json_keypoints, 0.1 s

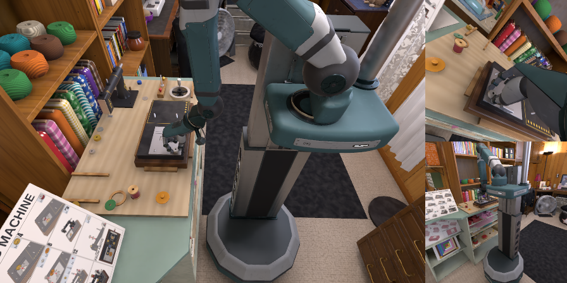R 21 -386 965, 0 -2 -100, -18 -98 2, 0, tips 6 37 125, 26 59 125, 7 45 69. Base. Camera 545 -262 1606, -66 1 -75, -2 100 2
{"arm": {"points": [21.2, -383.7, 1085.4, 22.9, -376.2, 965.3, 19.2, -396.3, 965.7], "thumb": [5.6, 36.7, 125.0], "index": [25.9, 59.1, 125.1], "middle": [6.7, 45.1, 68.9]}, "base": [0.0, 0.0, 0.000]}

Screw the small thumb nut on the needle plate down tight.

{"arm": {"points": [21.8, -383.8, 1085.1, 23.4, -376.5, 964.9, 19.7, -396.2, 965.3], "thumb": [16.9, 47.7, 121.2], "index": [20.5, 47.6, 120.6], "middle": [6.7, 45.1, 68.2]}}
